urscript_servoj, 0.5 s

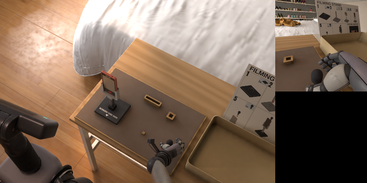R joints 120 70 20 118 -5 37 -10, 506 -253 83, 47 51 -72, 73 -68 0, 54, tips 12 6 105, 18 72 105, 3 73 105, -10 73 102. Torso joints 755. Base. Camera -84 -505 1513, 43 30 -85, 57 -82 0
servoj([2.1020, 1.2249, 0.3501, 2.0614, -0.0841, 0.6397, -0.1681])
rq_move(84)
set_thumb([0.012, 0.006, 0.105])
set_index([0.018, 0.072, 0.105])
set_middle([0.003, 0.073, 0.105])
set_ring([-0.010, 0.073, 0.102])
set_torso([0.755])
set_base([0.000, 0.000, 0.0000])

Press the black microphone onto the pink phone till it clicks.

servoj([2.0642, 1.2173, 0.3695, 2.0498, -0.1112, 0.6442, -0.1411])
rq_move(116)
set_thumb([0.012, 0.010, 0.105])
set_index([0.018, 0.067, 0.105])
set_middle([0.003, 0.068, 0.105])
set_ring([-0.010, 0.068, 0.102])
